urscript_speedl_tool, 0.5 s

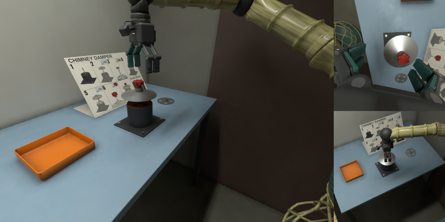R -84 119 567, 1 100 0, -64 1 77, 112. Camera 375, 1 45 89, 100 -3 0

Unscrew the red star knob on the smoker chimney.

speedl(in_tool([-0.033, 0.089, 0.000, 0.00, -0.01, 0.34]), a=5)
rq_move(0)
